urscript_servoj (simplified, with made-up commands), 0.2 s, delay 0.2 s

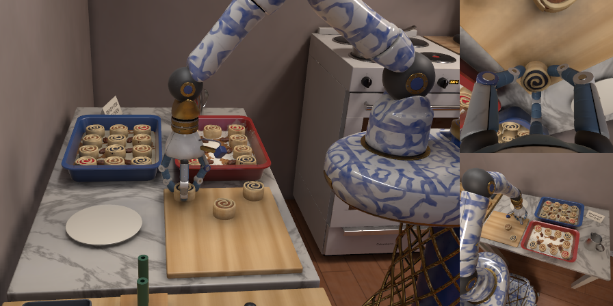R joints 5 46 6 96 -7 38 -22, 554 -3 37, 0 0 -100, 89 45 0, 42, tips 0 -29 146, 25 15 146, -24 14 146. Torso joints 551. Base. Camera 626 1088 631, -14 -90 -41, -99 14 5
servoj([0.0875, 0.8000, 0.1104, 1.6799, -0.1260, 0.6696, -0.3773])
rq_move(180)
set_thumb([0.000, -0.029, 0.146])
set_index([0.025, 0.015, 0.146])
set_middle([-0.024, 0.014, 0.146])
set_torso([0.551])
set_base([0.000, 0.000, 0.0000])

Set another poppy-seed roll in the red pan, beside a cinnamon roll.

servoj([0.1158, 0.7121, 0.1264, 1.6828, -0.1160, 0.7636, -0.4097])
rq_move(188)
set_thumb([0.000, -0.028, 0.146])
set_index([0.024, 0.014, 0.145])
set_middle([-0.022, 0.013, 0.146])
set_base([0.000, 0.000, -0.0001])
